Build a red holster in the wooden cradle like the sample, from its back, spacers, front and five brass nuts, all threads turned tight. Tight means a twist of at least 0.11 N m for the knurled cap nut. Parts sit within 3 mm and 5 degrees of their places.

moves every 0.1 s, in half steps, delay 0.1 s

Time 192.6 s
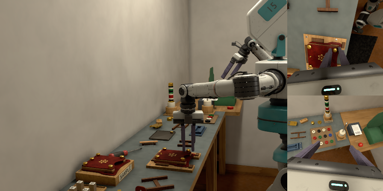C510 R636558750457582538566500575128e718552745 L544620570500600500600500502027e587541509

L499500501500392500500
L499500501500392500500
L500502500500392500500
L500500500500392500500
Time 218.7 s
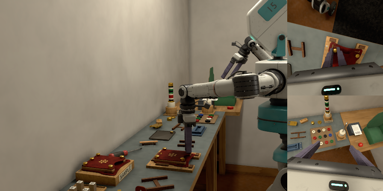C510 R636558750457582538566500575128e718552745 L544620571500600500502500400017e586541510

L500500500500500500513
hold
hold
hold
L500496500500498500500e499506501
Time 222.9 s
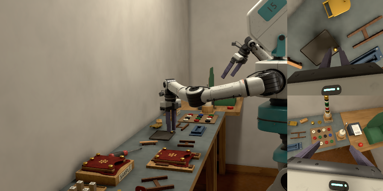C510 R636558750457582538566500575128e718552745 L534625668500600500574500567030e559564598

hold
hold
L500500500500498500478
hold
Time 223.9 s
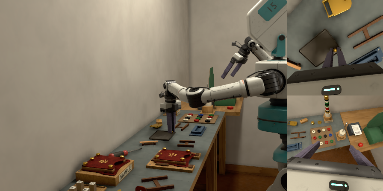C510 R636558750457582538566500575128e718552745 L534626668500600500574500567016e559565598

L499448499500462500500
L497438486500452500500
L493440469500446500500
L488456445499442499500
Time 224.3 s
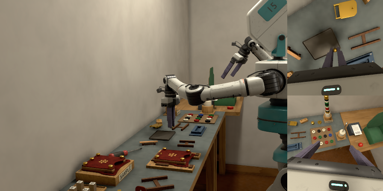C510 R636558750457582538566500575128e718552745 L533617667499600500555500584016e558561597

L486476424499438499500
L483490410499432499500e486494410
L481498400499426499500
L479500396499424499500
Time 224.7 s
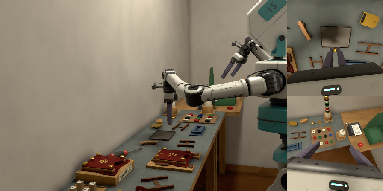C510 R636558750457582538566500575128e718552745 L530610652499600500510500600016e554560582

L479500396499422499500
L478500395499420499500
L479500393500422500500
L481500395500422500500
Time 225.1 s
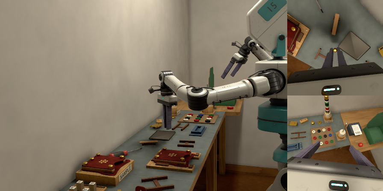C510 R636558750457582538566500575128e718552745 L525610628500600500451500587016e555560561

L479500396499422499500
L479500399499424499500
L480500402499426499500
L483500407500430500500
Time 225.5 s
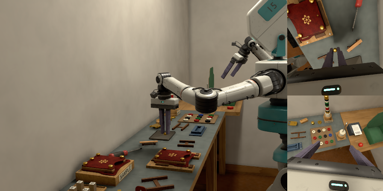C510 R636558750457582538566500575128e718552745 L521610605500600500410500544016e560559543

L484500414500436500500
L484500420499442499500
L485500428499446499500
L486502435500452500500
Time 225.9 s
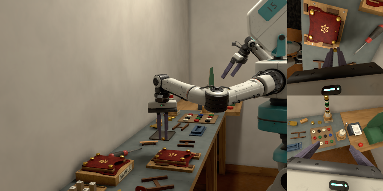C510 R636558750457582538566500575128e718552745 L517610585500600500400500495016e566556530

L488504440500456500500
L490512449500460500500
L492520462499466501500
L496528477499472501500
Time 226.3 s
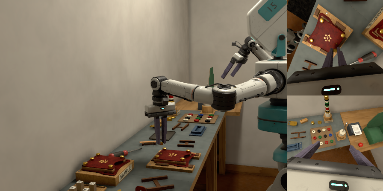C510 R636558750457582538566500575128e718552745 L514611572500600500408500461016e571553523

L498528493500476500500
L500518500500486500500
hold
hold
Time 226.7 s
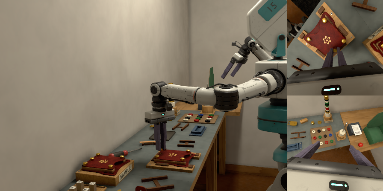C510 R636558750457582538566500575128e718552745 L514617569500600500416500445016e572553522

hold
L500504497
L503508494
L501508496
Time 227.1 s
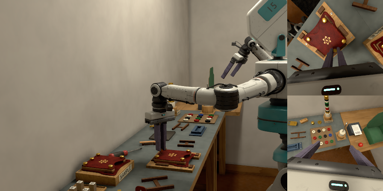C510 R636558750457582538566500575128e718552745 L514617569499600500416499445016e572553522

L501506499
L500506500
L500506500
hold
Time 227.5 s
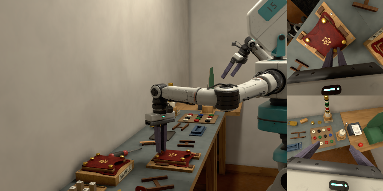C510 R636558750457582538566500575128e718552745 L514619568500600500416499445017e573553521

L500502500500508500500
L500504500500546500500
L500504500500586500500
L500504500500606500500
